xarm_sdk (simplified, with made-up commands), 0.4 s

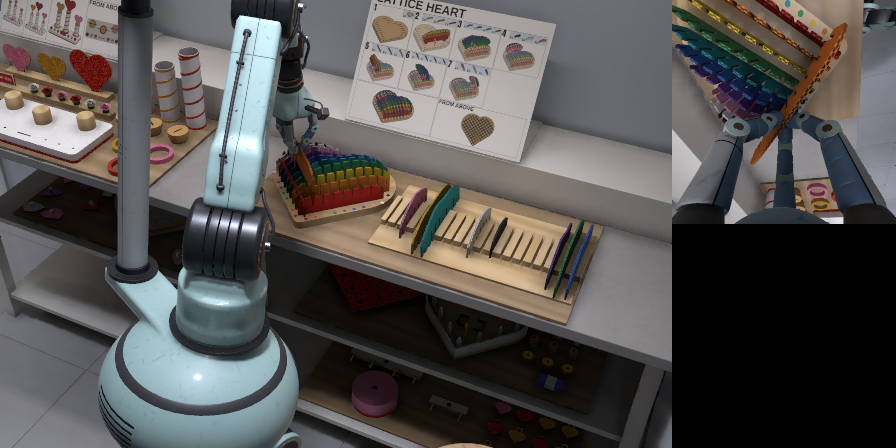R 355 350 915, 8 -3 -100, -94 34 -8, 1, tips 0 -10 147, 6 5 146, -6 5 146. Base. Camera -546 -914 1906, 49 62 -61, 78 -62 0
arm.set_servo_cartesian([355.4, 349.9, 914.7, -175.3, -0.1, -109.7])
arm.set_gripper_position(7)
arm.move_thumb(0.0, -9.5, 147.1)
arm.move_index(5.9, 5.4, 146.2)
arm.move_middle(-6.2, 5.4, 145.9)
base.move(0.0, 0.0, 0.0)

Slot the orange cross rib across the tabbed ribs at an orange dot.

arm.set_servo_cartesian([355.3, 350.0, 889.8, -175.3, -0.6, -108.9])
arm.set_gripper_position(0)
arm.move_thumb(0.0, 2.9, 140.5)
arm.move_index(-5.9, -3.6, 138.1)
arm.move_middle(5.6, -3.4, 137.7)
base.move(-0.1, -0.1, 0.0)
